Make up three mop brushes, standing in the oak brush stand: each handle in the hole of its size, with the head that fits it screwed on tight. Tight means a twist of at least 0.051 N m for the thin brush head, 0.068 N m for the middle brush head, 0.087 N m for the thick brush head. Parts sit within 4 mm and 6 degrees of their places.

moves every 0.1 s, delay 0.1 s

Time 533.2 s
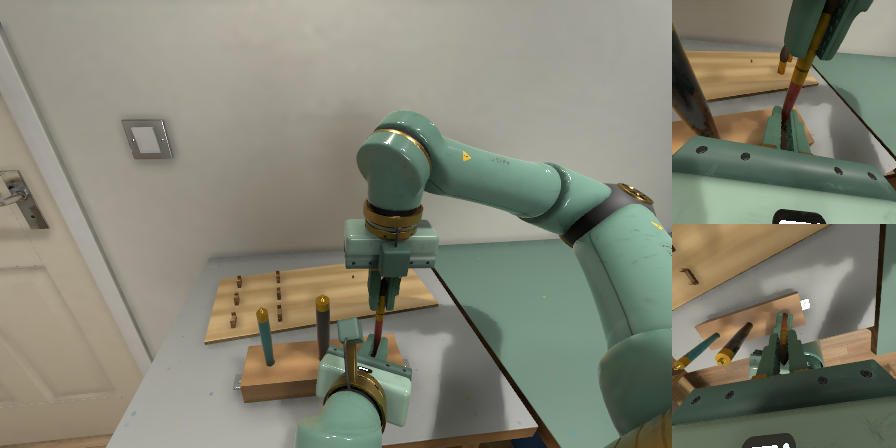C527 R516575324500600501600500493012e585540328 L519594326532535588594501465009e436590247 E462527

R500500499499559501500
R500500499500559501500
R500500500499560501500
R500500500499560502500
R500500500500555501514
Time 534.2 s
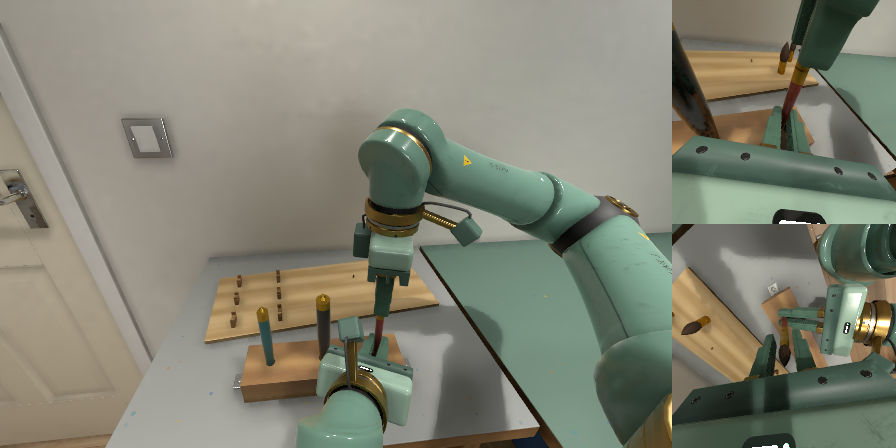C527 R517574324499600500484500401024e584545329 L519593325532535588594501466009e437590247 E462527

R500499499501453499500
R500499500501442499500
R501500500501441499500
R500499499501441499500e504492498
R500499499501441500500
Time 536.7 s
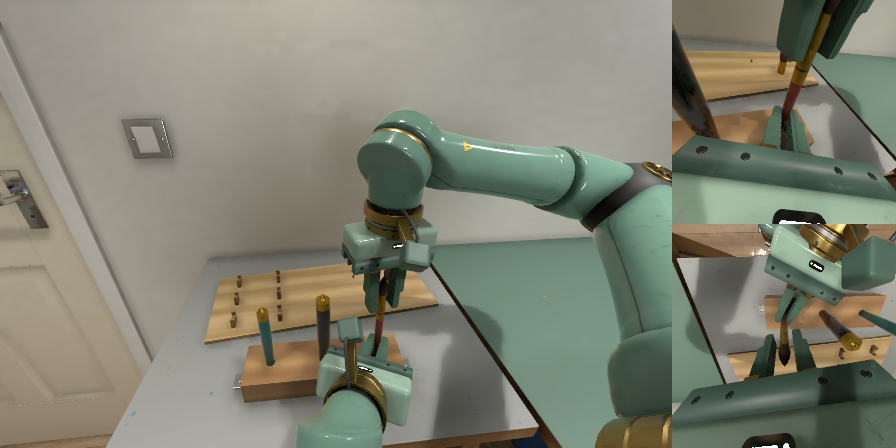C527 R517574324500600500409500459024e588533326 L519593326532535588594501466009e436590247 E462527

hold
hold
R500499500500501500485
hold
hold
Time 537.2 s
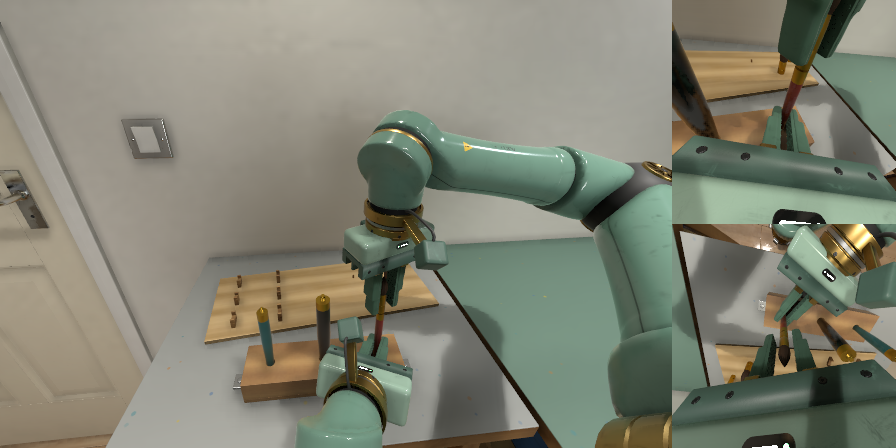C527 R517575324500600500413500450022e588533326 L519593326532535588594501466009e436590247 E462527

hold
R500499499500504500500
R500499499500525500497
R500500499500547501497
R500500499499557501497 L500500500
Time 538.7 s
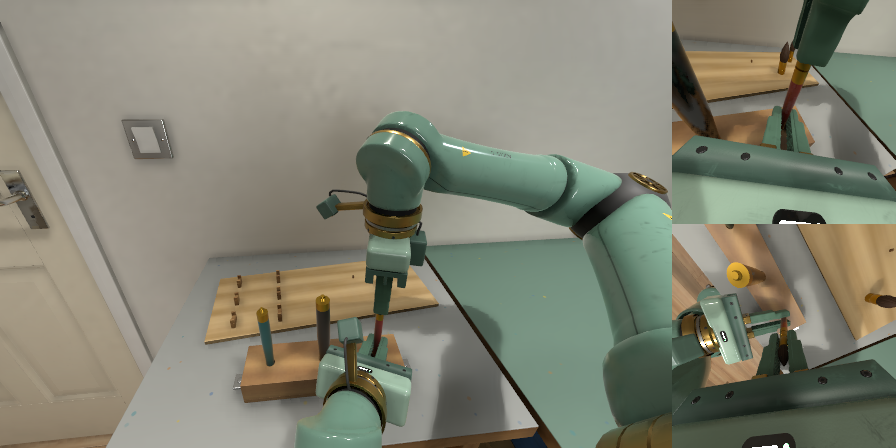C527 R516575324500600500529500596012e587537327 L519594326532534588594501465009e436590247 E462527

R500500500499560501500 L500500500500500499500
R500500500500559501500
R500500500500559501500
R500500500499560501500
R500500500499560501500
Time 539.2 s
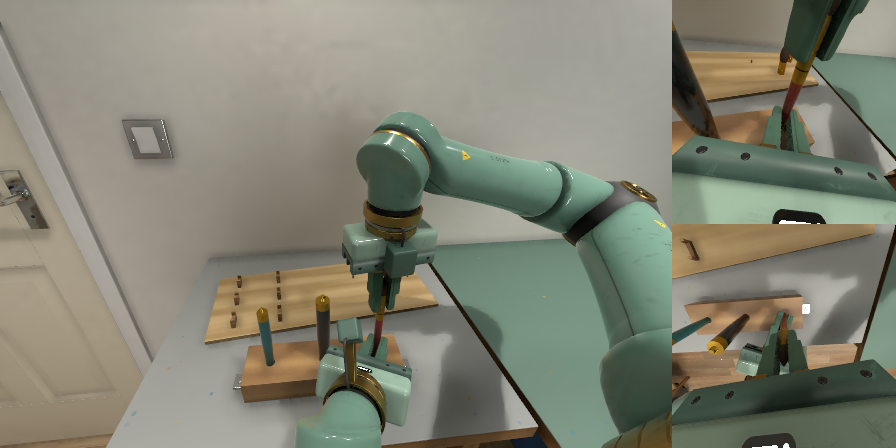C527 R516575324500600500599500516012e586540328 L519594326532534588594501465009e436590247 E462527

R500500499500559501500
R500500499500559501500e500504501
R500500500499559501500
R500500500499559501500
R500500500499559501500
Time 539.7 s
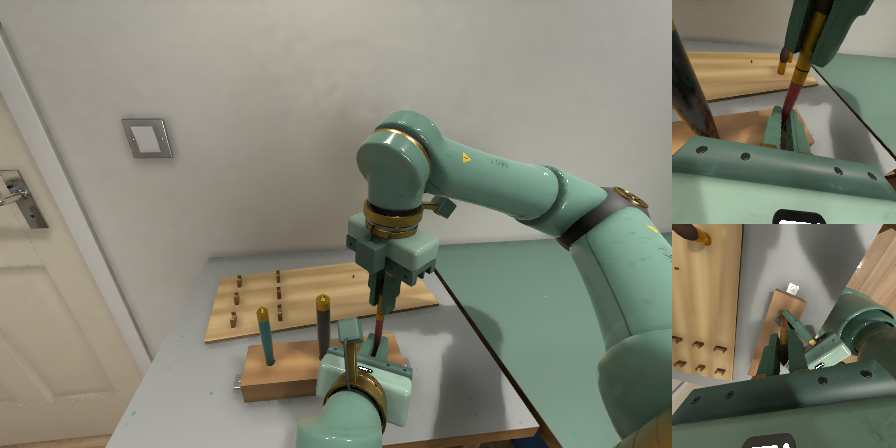C527 R517574324501600500557500418012e585542329 L519593326532534588594501465009e436590247 E462527

R500500500500555502514
R500500500500535501512
hold
hold
R500499499500496500500
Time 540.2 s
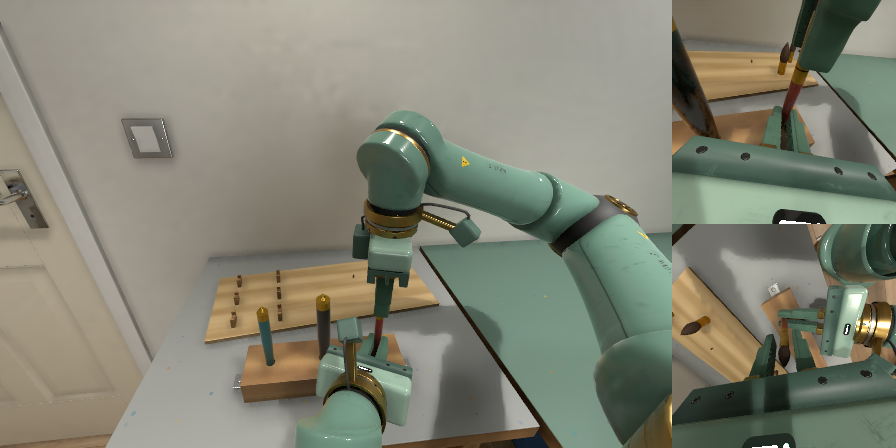C527 R517575324500600500484500401024e584544329 L519593326532534588594500466009e436591247 E462527

R500499499500475500500
R500500499501453500500
R500500500501443500500
R501499500501440499500
R501499500501440499500
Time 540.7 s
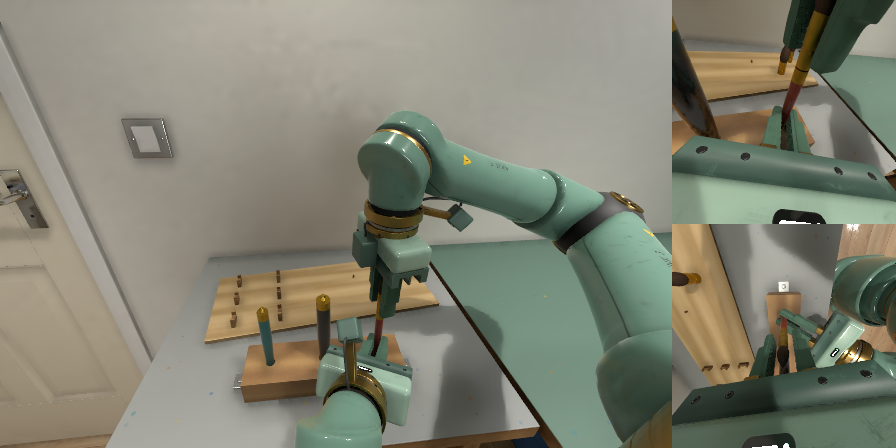C527 R516575324500600500542500409024e585543329 L519593326532534588594500466009e436591247 E462527

R500500500501441499500e503492498
R500500499501441499500
R500499499501441499500
R500499499501441499500
R500499500501440500500
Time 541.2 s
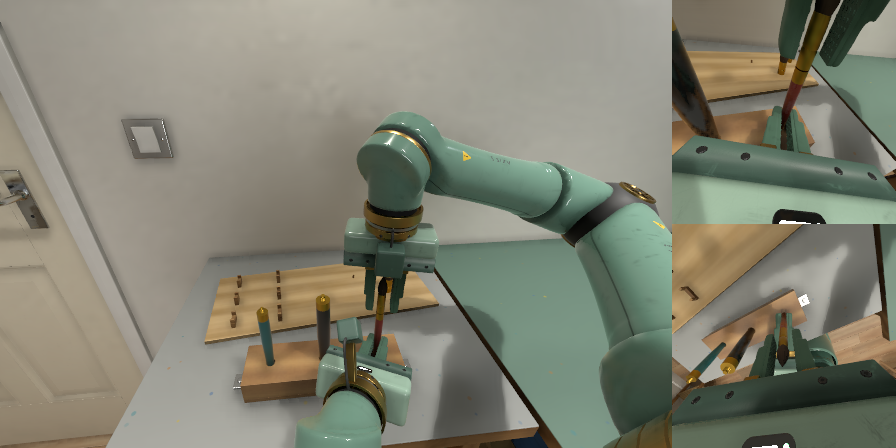C527 R517575324500600500600500498024e586539328 L519593326532534588594500465009e436591247 E462527

R500499500501441500500
R500500500501441499500
R500500500501441499500
R500499499501441499500
R500499499501441499500
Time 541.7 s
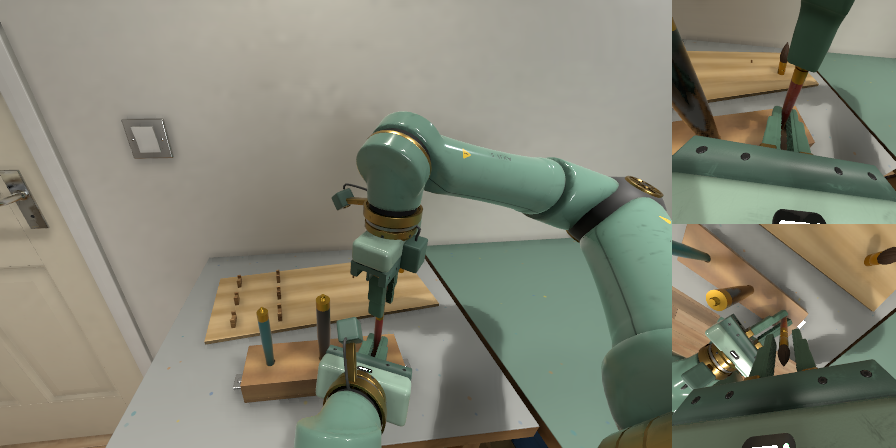C527 R516575324500600500545500590024e587537327 L519593326532534588594500465009e436591247 E462527

R500500500501440499500e503493498
R501500500500440499500
R501499499500441500500
R500500499501441499500
R500499500501441499500
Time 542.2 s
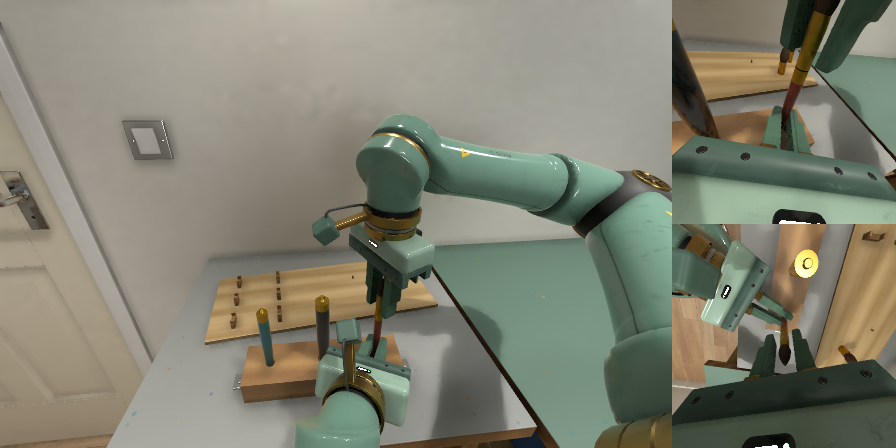C527 R516575324500600500439500579024e587536327 L518594326532534588594500465009e436591247 E462527

R500499500501441499500
R500499500501441500500
R500500499501441499500
R500500499501445499500
R500499500500465499500
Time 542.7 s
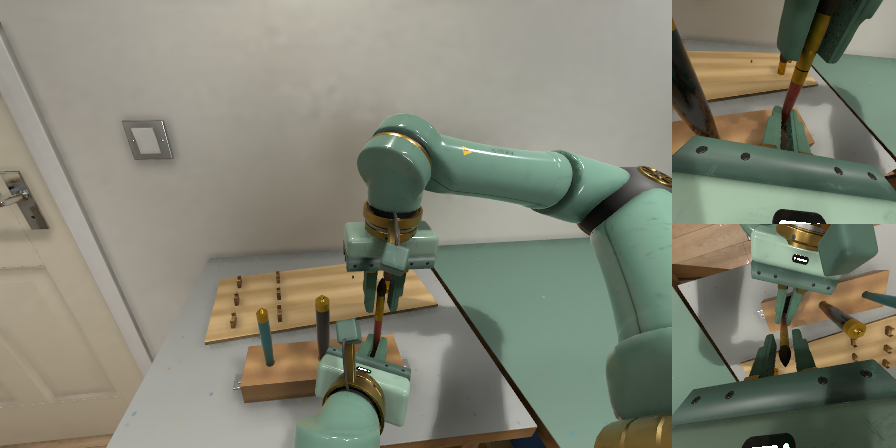C527 R516575324500600500402500479024e588534326 L518594326532534588594500465009e436591247 E462527

hold
R500500500500498500500
hold
hold
R500499499500501500485
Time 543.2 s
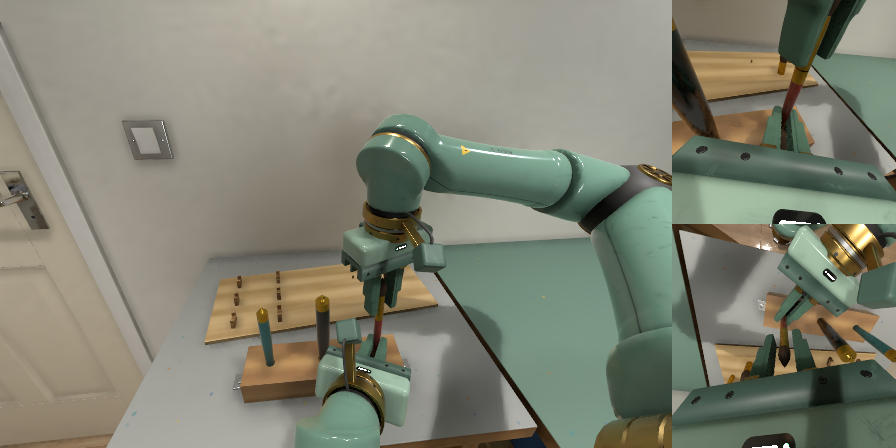C527 R516575324500600500414500450024e588534326 L518594326532534588594500465009e436591247 E462527

hold
hold
hold
R500499500500504500497
R500500500500525501497
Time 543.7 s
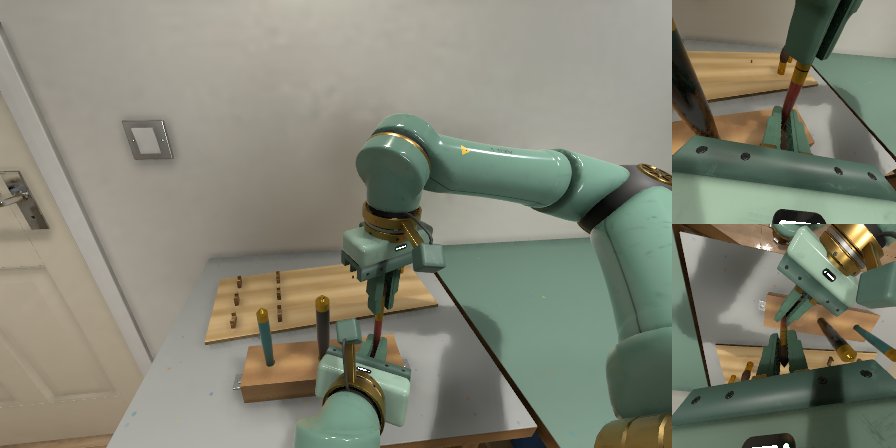C527 R516575324500600500413500451012e587534326 L518594326532534588594500465009e436591247 E462527

R500500500499547501497e501501499
R500500499499557501505
R500500499499559501500
R500500499499559501500
R500500500499560502500
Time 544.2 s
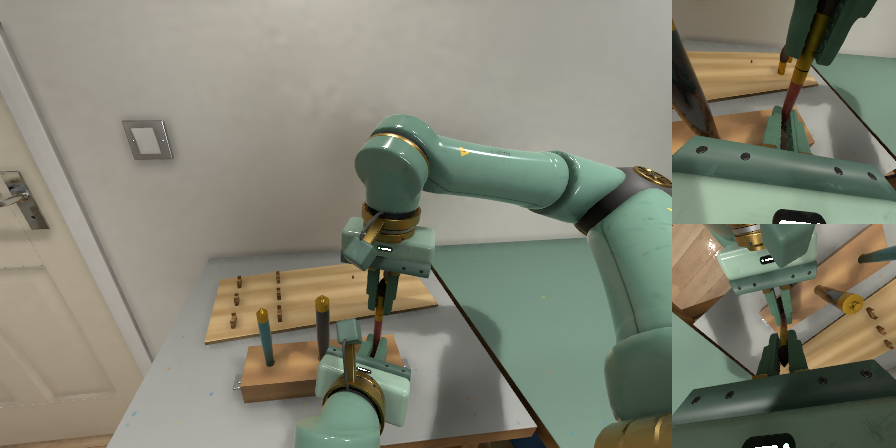C527 R516576324501600500408501539012e587534327 L518594326532534588594501465009e436591247 E462527

R500500500499560502500
R500500500499559502500
R500500499499559502500e501502500
R500500499500560501500
R500500500500560501500
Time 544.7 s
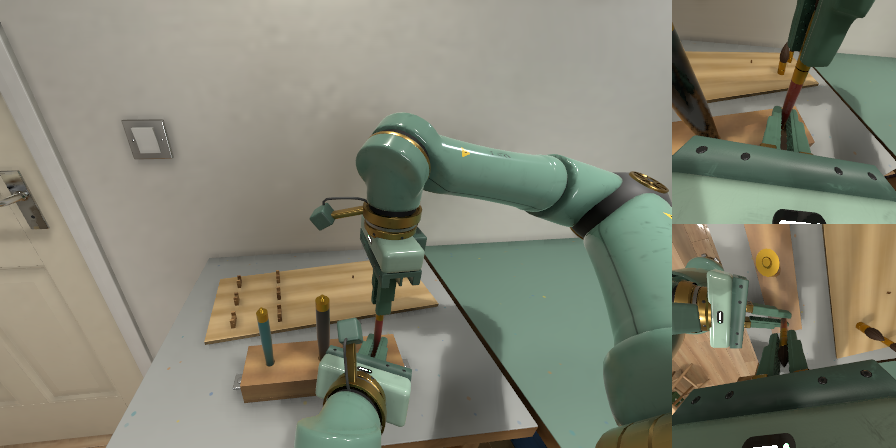C527 R516575324500600500496500600012e587536327 L519593326532534588594501465009e436590247 E462527

R500500500499559501500
R500500500499559502500
R500500499500559501500
R500500499500559501500
R500500499499559501500
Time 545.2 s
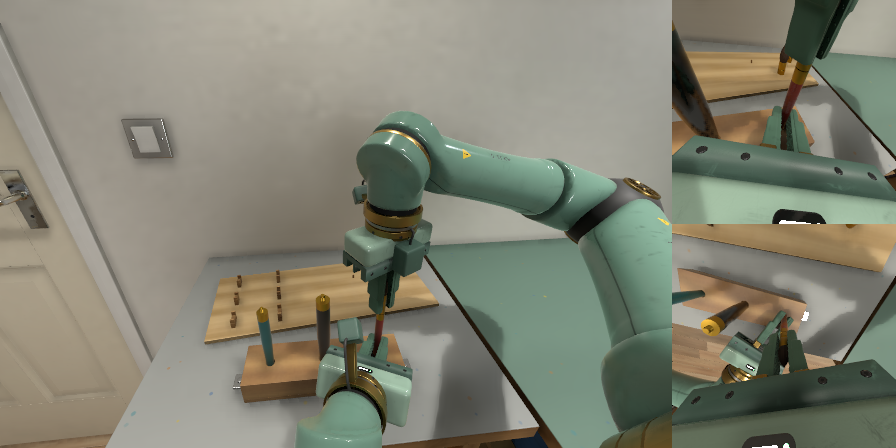C527 R516575324500600500588500547012e586538328 L519593326532534588594501465009e436591247 E462527

R500500500499559501500
R500500500499560501500e500501500
R500500499499560501500
R500500499500559501500
R500500499499559501500
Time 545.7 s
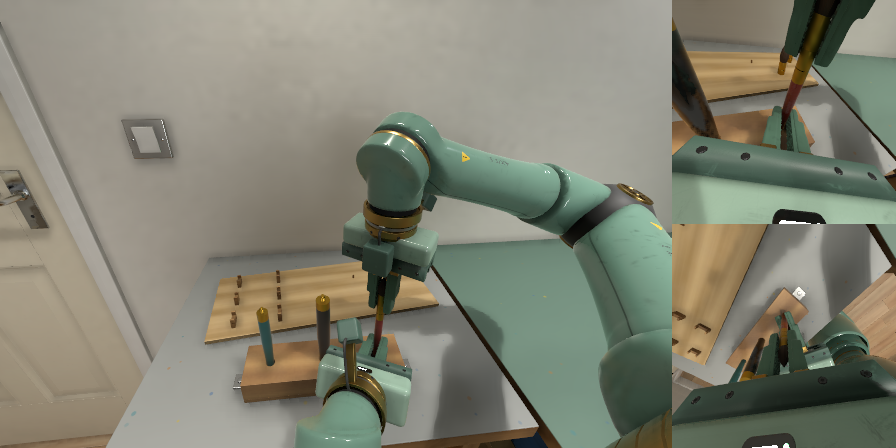C527 R516575324500600500581500441012e586540328 L519593326532534588594501465009e436591247 E462527

R500500500499559502500
R500500500499559502500
R500500500499555501515
R500500500500535501512
hold
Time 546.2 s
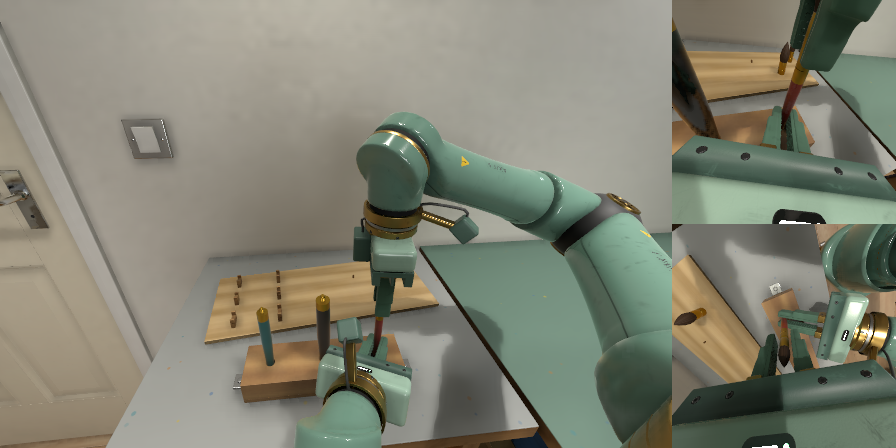C527 R517575324500600500489500401027e585544329 L519593326532534588594500466009e436590247 E462527

hold
R500500499500496500500
R500500499500475499500
R500499500500452499500
R500499500501442500500
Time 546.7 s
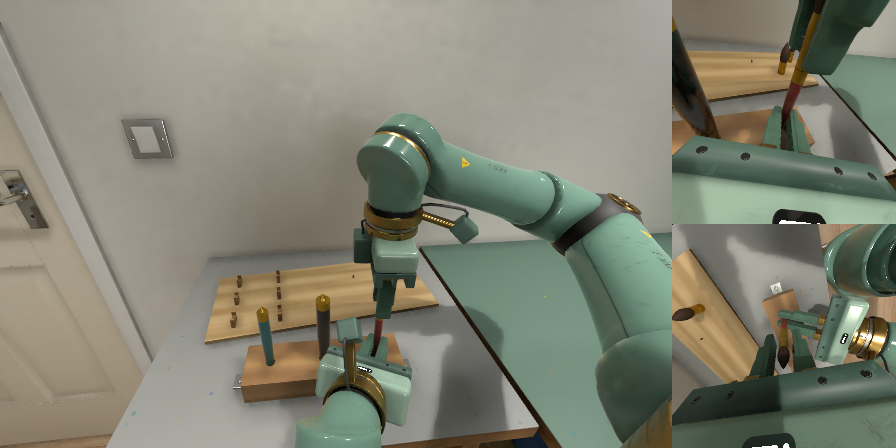C527 R517575324500600500510500401024e585544329 L519593326532534588594500466009e436591247 E462527

R500499500501441500500
R500500499501441499500
R500500499501441499500
R500499500501440499500
R500499500501441499500
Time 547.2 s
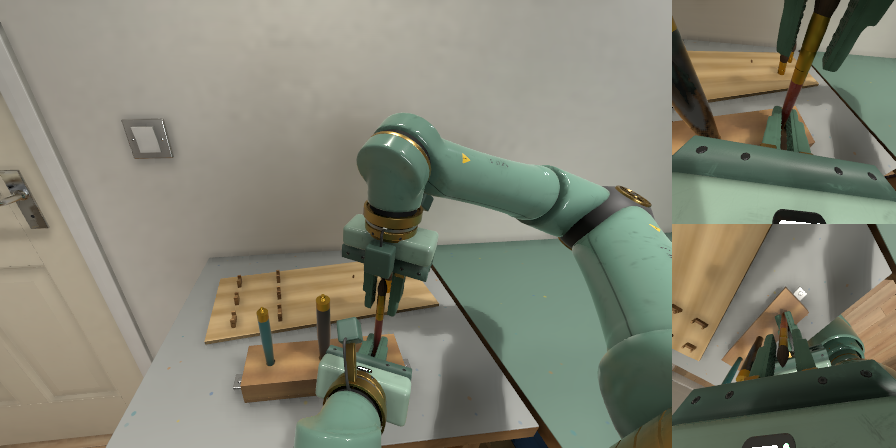C527 R516575324500600500594500466024e586541328 L519593326532534588594500465009e436591247 E462527

R500500499501441500500
R500500499501440500500
R501499500501440499500e503492498
R500499500501441499500
R500499500501441500500
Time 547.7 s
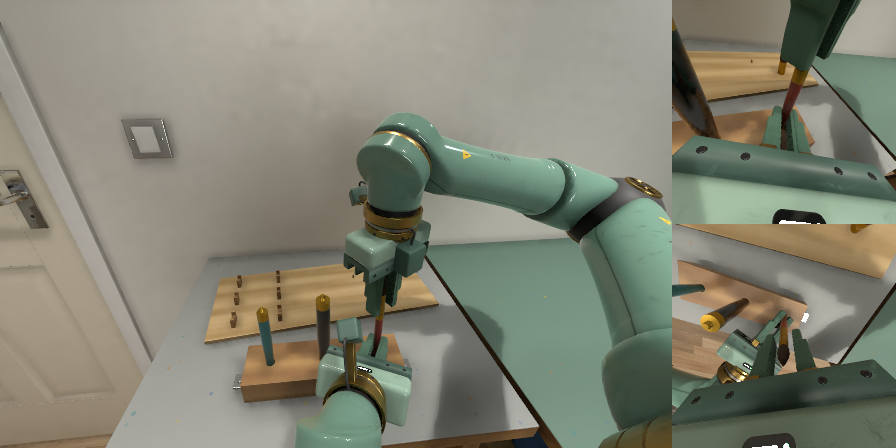C527 R517575324500600500571500570024e587538328 L519593326532534588594500466009e436590247 E462527

R500499500501441500500
R501500499501441499500
R500500499501441499500
R500499500501440499500
R500499500501440499500
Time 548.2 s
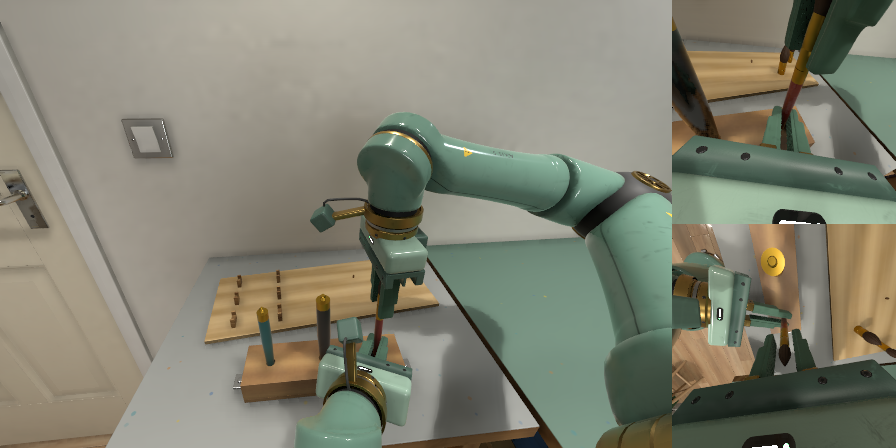C527 R517575324500600500468500595024e587536327 L519593326532534588594500465009e436591247 E462527

R500500499501441499500
R500500499501441499500
R500499500500441499500e502494498
R500499500500441499500 Le501500500
R501500499501441499500e501496498
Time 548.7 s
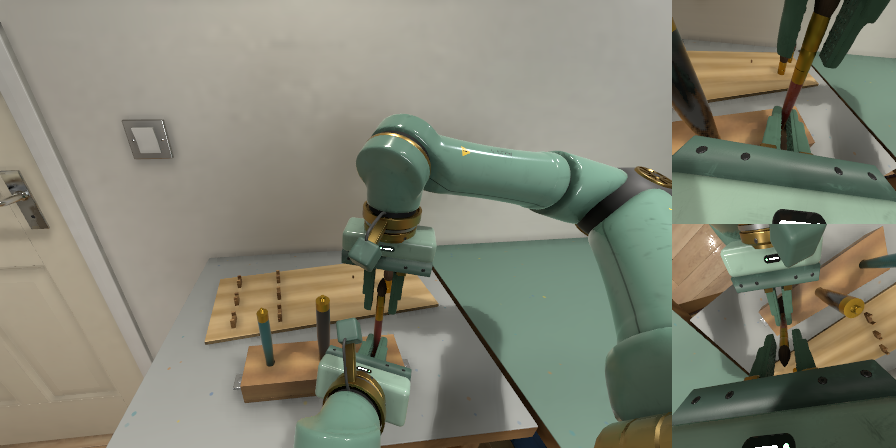C527 R516576324500600500401500512024e587535327 L518594326532534588594500465009e436591247 E462527

R500500500501445499500
R500499500501465500500
R500500499500487500500
hold
hold
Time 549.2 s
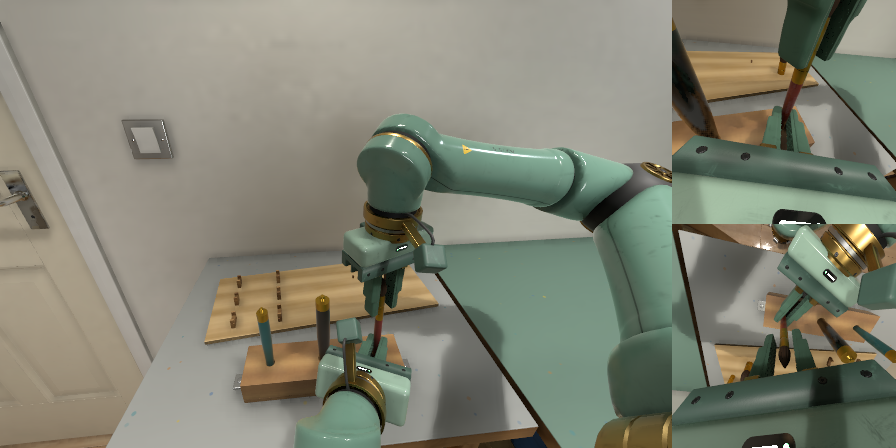C527 R516575324500600500414500450024e588533326 L519594326532534588594500465009e436591247 E462527

R501499500500501500485
hold
hold
hold
R500500499500504500500
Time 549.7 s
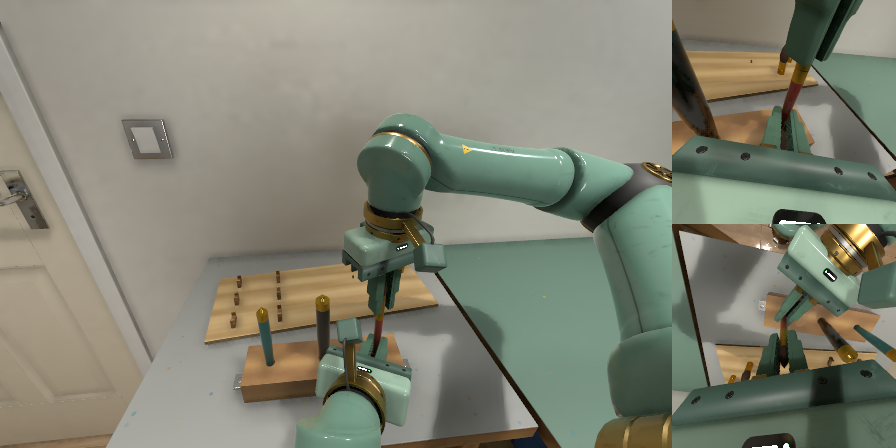C527 R517575324500600500413500450012e588533326 L519594326532534588594500465009e436591247 E462527

R500500499500525500497
R500500499499547501497
R500500500499557501505
R500499500499559501500
R500499499499560501500e501502501
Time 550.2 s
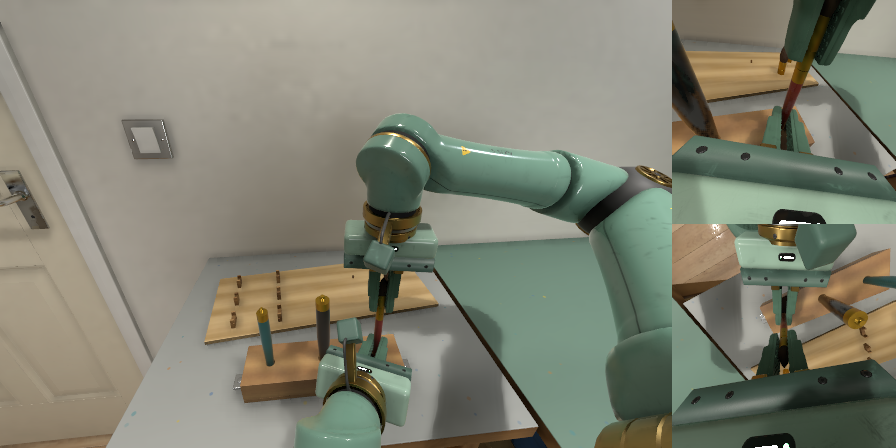C527 R516575324501600500402501518012e587534327 L519594326532534588594501465009e436591247 E462527

R500499499499559502500
R500499499500559502500
R500499500500559501500
R500499500499559501500
R500499500499559501500
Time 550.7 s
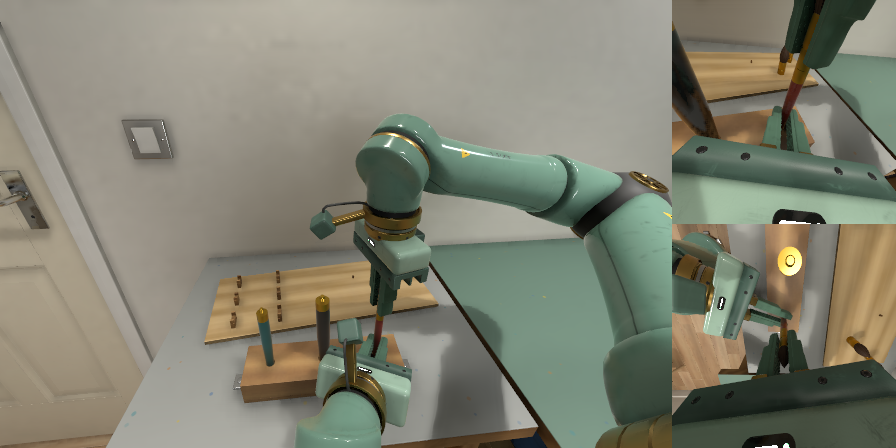C527 R516575324501600500473500596012e587536327 L519594326532534588594501465009e436591247 E462527

R500499499500560501500e502500500
R500499499500560501500
R500499499500560501500
R500499500499559501500
R500499499499559501500
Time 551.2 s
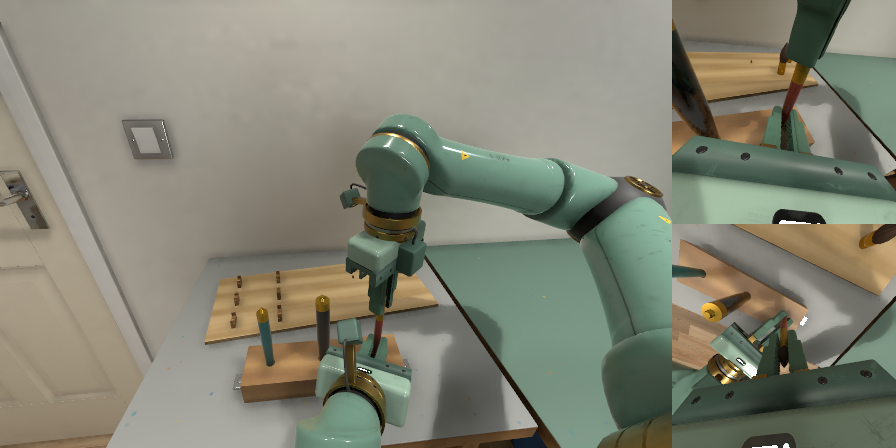C527 R516576324500600500576500565012e586538328 L519594326532534588594501465009e436591247 E462527

R500499499500559501500
R500499499500559501500
R500499500499560501500
R500499500499560501500
R500499499499559501500
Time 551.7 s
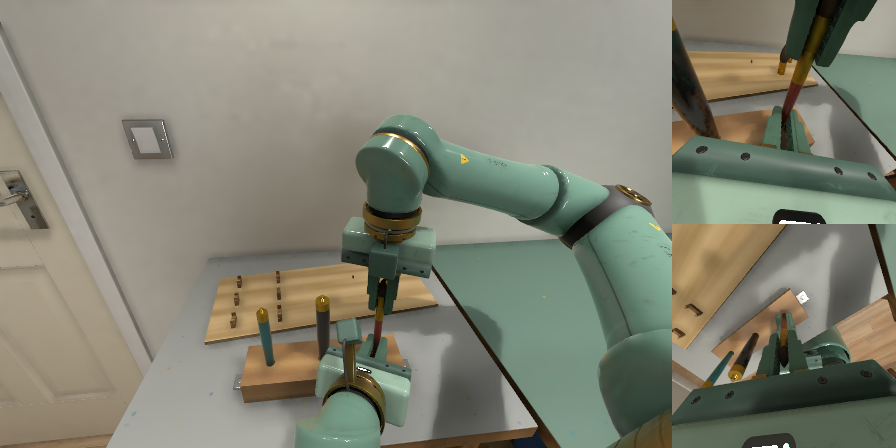C527 R516576324500600500592500460012e586541328 L518594326532534588594501465009e436591247 E462527

R500499499499554501500
R500499499500548501500
R500499500500538501500e501501500
R500499500500528501500
R500499500500520501500
